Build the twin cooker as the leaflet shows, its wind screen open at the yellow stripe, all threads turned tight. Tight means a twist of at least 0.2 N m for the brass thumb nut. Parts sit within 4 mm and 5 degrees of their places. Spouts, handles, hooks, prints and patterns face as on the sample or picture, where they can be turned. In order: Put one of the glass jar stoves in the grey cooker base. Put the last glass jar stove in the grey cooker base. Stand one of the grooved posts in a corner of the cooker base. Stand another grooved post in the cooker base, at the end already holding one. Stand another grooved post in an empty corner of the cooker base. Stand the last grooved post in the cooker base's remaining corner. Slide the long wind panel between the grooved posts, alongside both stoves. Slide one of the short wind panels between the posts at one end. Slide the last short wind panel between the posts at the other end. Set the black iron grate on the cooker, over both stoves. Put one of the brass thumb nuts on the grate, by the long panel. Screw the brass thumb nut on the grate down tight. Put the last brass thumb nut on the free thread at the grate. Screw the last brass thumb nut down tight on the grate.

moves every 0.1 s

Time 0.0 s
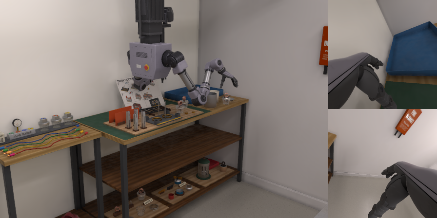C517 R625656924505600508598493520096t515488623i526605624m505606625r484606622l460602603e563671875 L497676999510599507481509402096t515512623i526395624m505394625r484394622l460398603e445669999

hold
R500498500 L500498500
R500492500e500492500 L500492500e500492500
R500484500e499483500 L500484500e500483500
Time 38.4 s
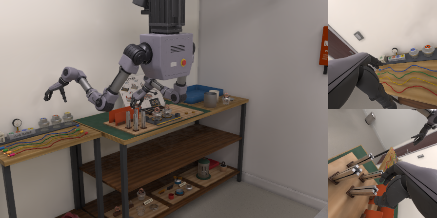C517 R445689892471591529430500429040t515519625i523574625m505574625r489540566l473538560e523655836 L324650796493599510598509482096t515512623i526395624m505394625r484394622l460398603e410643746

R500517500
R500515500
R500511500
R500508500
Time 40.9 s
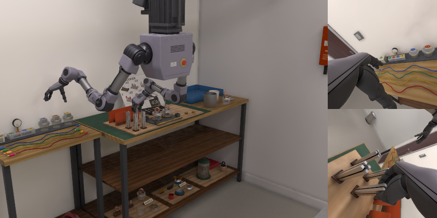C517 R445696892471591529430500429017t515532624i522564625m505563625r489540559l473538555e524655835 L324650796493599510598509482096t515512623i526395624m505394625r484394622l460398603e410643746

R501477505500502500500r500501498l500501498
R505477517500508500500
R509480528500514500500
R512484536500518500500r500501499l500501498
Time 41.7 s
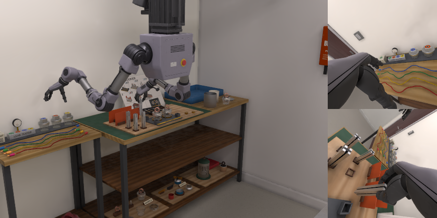C517 R453682915484591537408500461017t515532624i522564625m505563625r488542556l472540551e531652848 L324650796493599510598509482096t515512623i526395624m505394625r484394622l460398603e410643745

R518493537501519500500
R520496534501519500500
R523498533501520500500
R525500532500519500500
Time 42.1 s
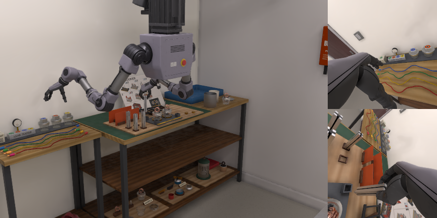C517 R462680930495591541401500488017t515532624i522564625m505563625r488543556l472540550e537650853 L324650796493599510598509482096t515512623i526395624m505394625r484394622l460398603e410643745

R525500533500519500500
R525499534501519500500
R526500533501519500500
R528502531501519499500
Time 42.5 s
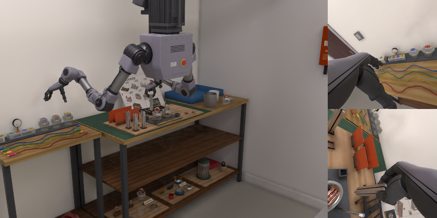C517 R473680943506591540401499516017t515532624i522564625m505563625r488543556l472540550e542647859 L324650796493599510598509482096t515512623i526395624m505394625r484394622l460398603e410643745

R529504529501520499500
R529506526500519500500
R531507524500519500500
R533508523501519499500
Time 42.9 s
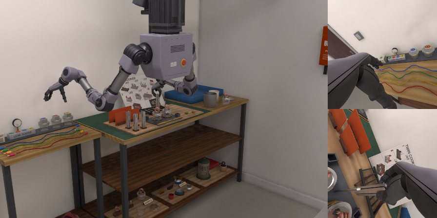C517 R487683955517591537410500543017t515532624i522564625m505563625r488543556l472540550e546645862 L324650796493599510598509482096t515512623i526395624m505394625r484394622l460398603e410643745

R533509522501519499500
R532509521500518500500
R529508519500516500500
R521506514501512500500
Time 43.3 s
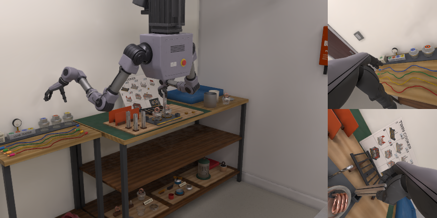C517 R501686964526591531424500565017t515532624i522564625m505563625r488543556l472540550e549643865 L324650796493599510598509482096t515512623i526395624m505394625r484394622l460398603e410643745

R513504509501508499500
R506501504
R501500501500501500500
R500500500
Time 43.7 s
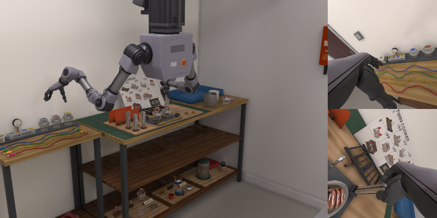C517 R504687966529591530429500570017t515532624i522564625m505563625r488543556l472540550e549643866 L324650796493599510598509482096t515512623i526395624m505394625r484394622l460398603e410643746

hold
hold
R499502501500499500500
R499506501500498500500
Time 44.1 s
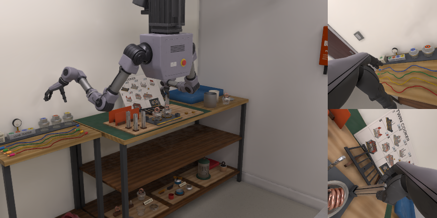C517 R504688966529591530428500570017t515532624i522564625m505563625r488543556l472540550e548643866 L324650796493599510598509482096t515512623i526395624m505394625r484394622l460398603e410643746

R499510501
R499513500t503520493i499489497
R499513500
R499512499
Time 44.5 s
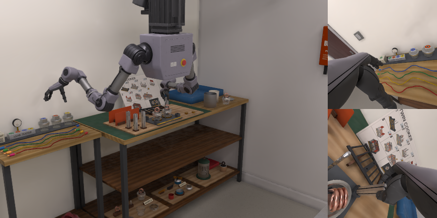C517 R504693966528591530428500569017t515531624i522564625m505563625r488543556l472540550e547643865 L324650796493599510598509482096t515512623i526395624m505394625r484394622l460398603e410643746

R500509500500500501500
R500507500
R501504500
R500501500
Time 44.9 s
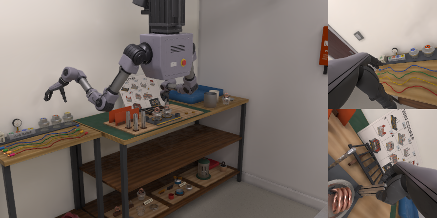C517 R504696966527591530428499569017t515531624i522564625m505563625r488543556l472540550e546644865 L324650796493599510598509482096t515512623i526395624m505394625r484394622l460398603e410643746

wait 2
R500502500t501510497i500494498m500495498
R500503500t500501500i500499500m500499500
Rt500499500i500501500m500501500
hold
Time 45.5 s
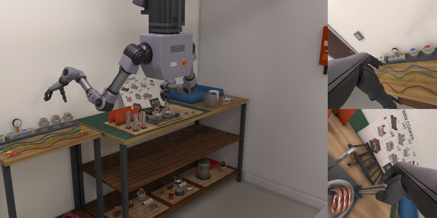C517 R503696966527591530428499569020t515529625i522564626m505564625r488543556l472540550e545644865 L324650797493599510598509482096t515512623i526395624m505394625r484394622l460398603e410643746

Ri500501500m500501500
Rt501500500i500502500m500502500
Rt501495500i501505500m500505500
Rt500492500i501506500m500506500r500498505l500499504
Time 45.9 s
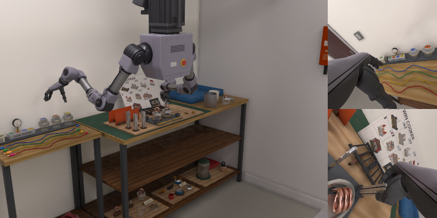C517 R504697966527591530428499569024t515528625i522567626m505567625r488543556l472540550e545644865 L324650796493599510598509482096t515512623i526395624m505394625r484394622l460398603e410643746

Rt500494500r500499505l501498506
Rt500498500r500499505l501498506
Rr500499505l500499504
Rr500499505l500500503
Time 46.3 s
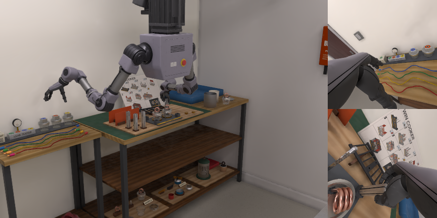C517 R504697966527591530428499569034t515522625i523572626m505571625r489541563l473538557e545644865 L324650796493599510598509482096t515512623i526395624m505394625r484394622l460398603e410643746

Rl500500502
hold
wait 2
R500495500t500498500i500502500m500502500
R500489500t500497500i500503500m500503500
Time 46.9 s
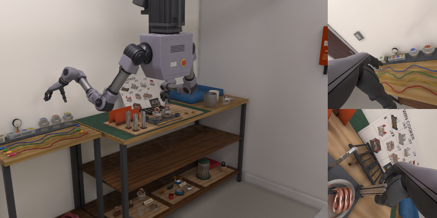C517 R504696966527591530428499569034t515522625i523572626m505572625r489540566l473538559e546644865 L324650796493599510598509482096t515512623i526395624m505394625r484394622l460398603e410643746

R500479500t500497500
R499472498500498500500
R494470488500493500500
R490474477499488500500
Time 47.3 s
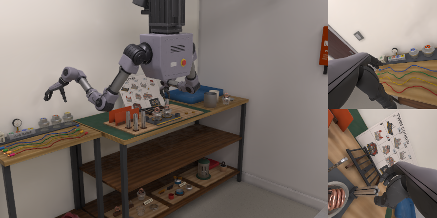C517 R502685964526591531425499566040t515520625i523574626m505574625r489540566l473538559e551642865 L324650797493599510598509482096t515512623i526395624m505394625r484394622l460398603e410643746

R487481469499484500500
R485485467499482500500
R484488465499481500500
R484488465499481500500
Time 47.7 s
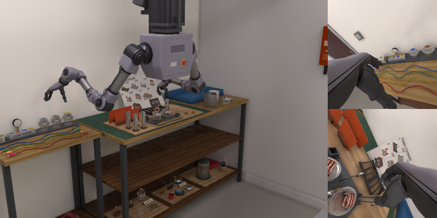C517 R496678951518591536411500545040t515520625i523574626m505574625r489540566l473538559e560642861 L324650796493599510598509482096t515512623i526395624m505394625r484394622l460398603e410643746

R484489464499481500500
R484492465499481500500
R483495464499481501500
R483496464499481501500
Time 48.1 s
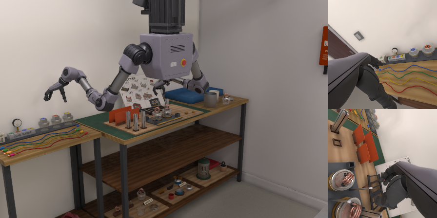C517 R489674936508591540402500519040t515520625i523574626m505574625r489540566l473538559e565642858 L324650796493599510598509482096t515512623i526395624m505394625r484394622l460398603e410643746

R483498463499481501500
R483500464499481500500
R483501464499481500500
R483501464499481500500
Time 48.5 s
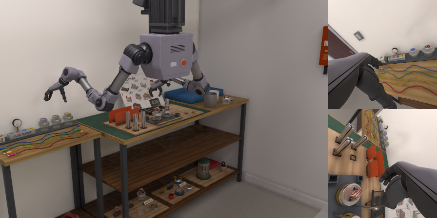C517 R481674921497592540400500492040t515520625i523575626m505574625r489540566l473538559e565644853 L324650796493599510598509482096t515512623i526395624m505394625r484394622l460398603e410643746

R483502464499481500500
R483503464499481500500
R483505465499481501500
R483508466499481500500
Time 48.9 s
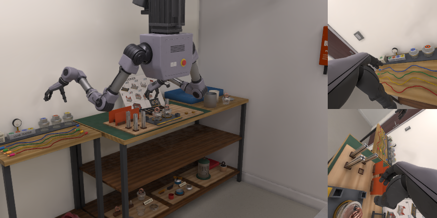C517 R474675905486592537406500465040t515520625i523574626m505574625r489540566l473538559e560648847 L324650796493599510598509482096t515512623i526395624m505394625r484394622l460398603e410643746

R484511466499481500500
R484512467500482500500
R485514467499482500500
R484516468499481500500
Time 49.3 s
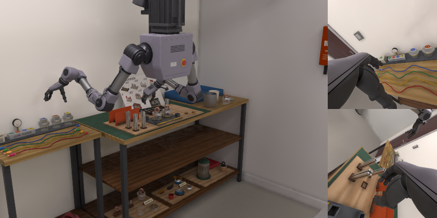C517 R466680891477592532419500441040t515520625i523575626m505574625r489540566l473538559e550654837 L324650796493599510598509482096t515512623i526395624m505394625r484394622l460398603e410643746

R485516469499482500500
R486514472500484500500
R490509480500488500500
R494505488499492499500
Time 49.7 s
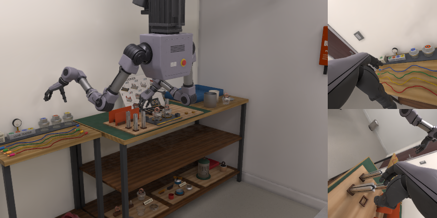C517 R460686879470592526435500424040t515520625i523575626m505574625r489540566l473538559e540656829 L324650796493599510598509482096t515512623i526395624m505394625r484394622l460398603e410643746

R498503494
hold
R500501500500500500500
hold
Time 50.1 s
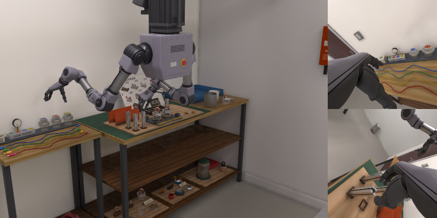C517 R460687878470592524438500422040t515520625i523575626m505574625r489540566l473538559e538656828 L324650796493599510598509482096t515512623i526395624m505394625r484394622l460398603e410643746

hold
R501505500
R501511500
R500517500
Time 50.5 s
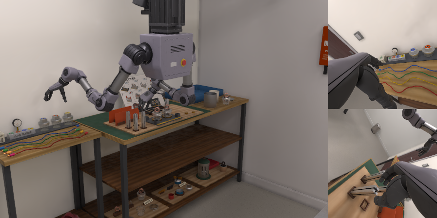C517 R460690878470592524438500422040t515520625i523575626m505574625r489540566l473538559e538656828 L324650796493599510598509482096t515512623i526395624m505394625r484394622l460398603e410643746

R500521500
R500519500
R500513500
R500507500
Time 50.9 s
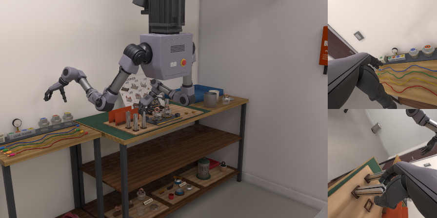C517 R460697878470592524438500422040t515520625i523575626m505574625r489540566l473538559e538656827 L324650796493599510598509482096t515512623i526395624m505394625r484394622l460398603e410643746

hold
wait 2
R500501500t500503500i500497500m500498500
R500503500t500506500i499494500m500495500
Rm500495500
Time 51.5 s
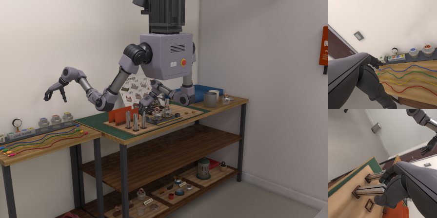C517 R460698878470592524438500422034t515522625i523571626m505572625r489540566l473538559e538656826 L324650796493599510598509482096t515512623i526395624m505394625r484394622l460398603e410643746

Rt500505500i499494500m500495500
Rt500504500i499494500m500495500
Rt500504500i499494500m500495500
Rt500505500i499494500m500495500
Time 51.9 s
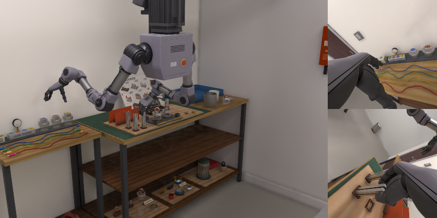C517 R460698878470592524438500422022t515528625i522564626m505565625r489540566l473538559e538656826 L324650796493599510598509482096t515512623i526395624m505394625r484394622l460398603e410643746

Rt500505500m500495500
Rt500500499i500499500m500497500
Rt501509497i500494498m500497498r500500499
Rt502518495i499490497m500494497r500500497l500500498
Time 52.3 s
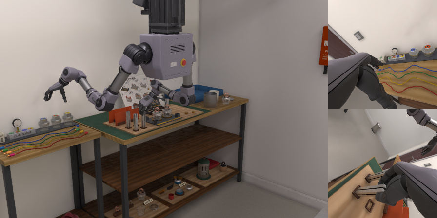C517 R460698878470592524438500422019t515528624i522562626m505562626r489540566l473538559e538656826 L324650796493599510598509482096t515512623i526395624m505394625r484394622l460398603e410643746

Rt502524493i499488496m500491496
Rt502522493r500500497l500500497
Rt502522493i499487496m500490496r500500497
R500495500l500500498
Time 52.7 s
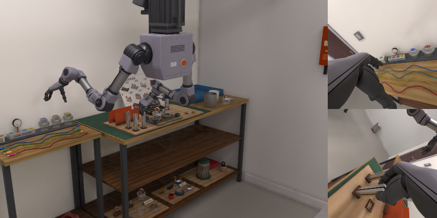C517 R460698878470592524438500422017t515530624i522562626m505562625r489540562l473538556e538656826 L324650796493599510598509482096t515512623i526395624m505394625r484394622l460398603e410643746

R500490500r500500497l500500498
R501483501
R504478503i499487495r500501497l500501498
R515477508500501500500
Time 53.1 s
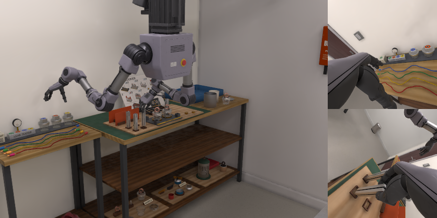C517 R461692878470592524438500422017t515530624i522562626m505562625r488541558l473538554e539656828 L324650796493599510598509482096t515512623i526395624m505394625r484394622l460398603e410643746

R528479514
R540483520500501500500r500501499l500501498
R545485523500502500500
R548487525
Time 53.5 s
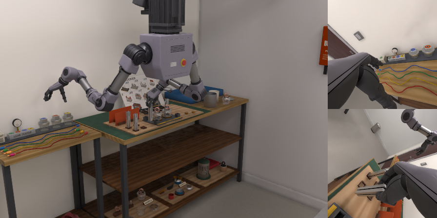C517 R476684886471592525436501423017t515530624i522562626m505562625r488542557l472539552e563649843 L324650796493599510598509482096t515512623i526395624m505394625r484394622l460398603e410643745

R546489527500501501500
R543493531500502501500
R543496535
R541498537500501500500
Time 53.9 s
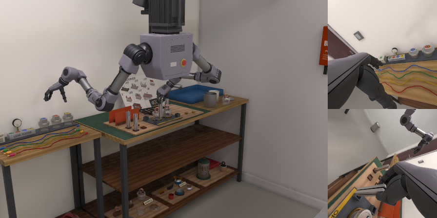C517 R494681898471592525434500425017t515530624i522562626m505562625r488542556l472540551e590620864 L324650796493599510598508482096t515512623i526395624m505394625r484394622l460398603e410643746

R538499539500501500500
R537500541500502500500
R536501542500502500500
R533504543500502500500
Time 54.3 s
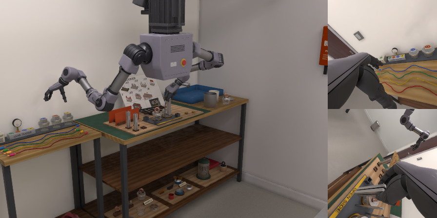C517 R510681915471592526433500426017t515530624i522562626m505562625r488542556l472540551e594597877 L324650797493599510598509482096t515512623i526395624m505394625r484394622l460398603e410643745

R529507545500502500500
R525510545
R523511545500501499500
R519511540500502499500
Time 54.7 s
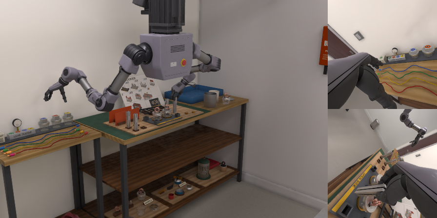C517 R522684934471592527431500427017t515530624i522562626m505562625r488542556l472540551e588607877 L324650796493599510598509482096t515512623i526395624m505394625r484394622l460398603e410643745

R515509532
R510507521
R506504513
R503502506
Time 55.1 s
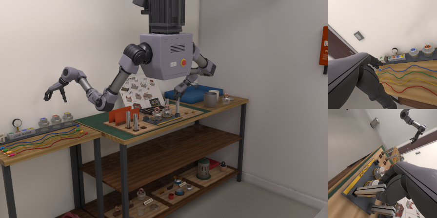C517 R527687944472592527430500428017t515530624i522562626m505562625r488542556l472540551e579615879 L324650796493599510598509482096t515512623i526395624m505394625r484394622l460398603e410643746

hold
Rt504522492r500501499l500501499
hold
R500500500
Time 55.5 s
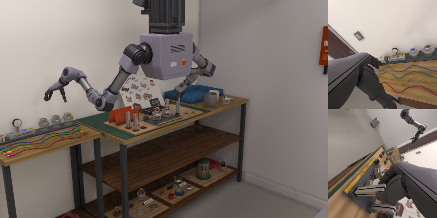C517 R527687944473592527430500428017t516530624i522562626m505562625r488543556l472540550e579615879 L324650796493599510598509482096t515512623i526395624m505394625r484394622l460398603e410643746

R499503500500501500500
R499506499500502500500
R500510499
R501513500
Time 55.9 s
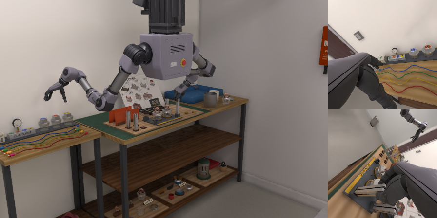C517 R527690944473592528429500430017t516530624i522562626m505562625r488543556l472540550e578616879 L324650796493599510598509482096t515512623i526395624m505394625r484394622l460398603e410643746

R500514500
R499512500
R500509500
R500506500
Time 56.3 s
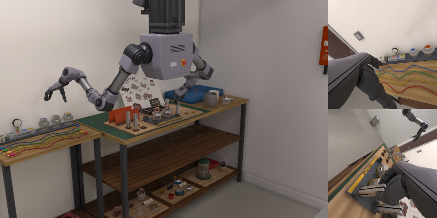C517 R527695944473592528429500430017t516530624i522562626m505562625r488543556l472540550e575620878 L324650796493599510598509482096t515512623i526395624m505394625r484394622l460398603e410643746

R500503500
hold
Rt502522493
hold
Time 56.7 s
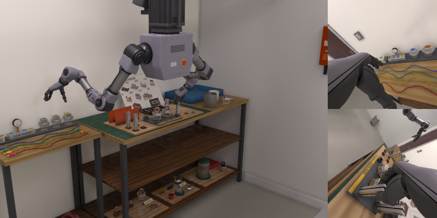C517 R527696944473592528429500430017t515530624i522562626m505562625r488543556l472540550e574621878 L324650796493599510598509482096t515512623i526395624m505394625r484394622l460398603e410643746

R500501500t501516495i499490497m500493497
Rt501506499i500497499m500498499
R500502500t501500500i500501500m500501500
Rt501500500
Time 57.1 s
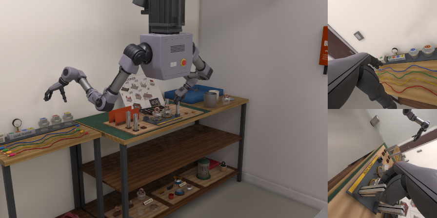C517 R527696944473592528429500430020t515529625i522563626m505563625r488543556l472540550e574621878 L324650797493599510598509482096t515512623i526395624m505394625r484394622l460398603e410643746

Rt500499500i500501500m500501500
hold
Rt500497500i500503500m500503500
Rt500494500i501508500m500506500r500499503l500499503
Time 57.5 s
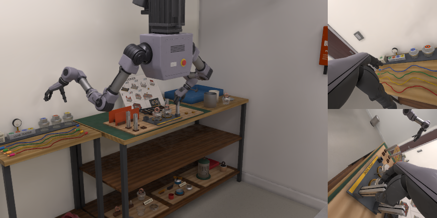C517 R527696944473592528429500430024t515526625i522566626m505566625r488543556l472540550e574621878 L324650796493599510598509482096t515512623i526395624m505394625r484394622l460398603e410643746

Rm500506500r500497506l501498505
R500500500t500497500r500497507l501498506
Ri500501500r500499506l500499505
Rr500500504l500499504
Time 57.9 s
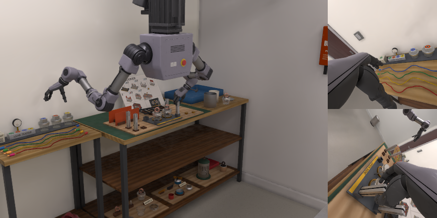C517 R527696944473592528429500430034t515522625i523572626m505571625r489540564l473538558e574621878 L324650796493599510598509482096t515512623i526395624m505394625r484394622l460398603e410643746

R500496500t500497500i500503500m500504500
R500490500r500500502
R500481500
R498473499
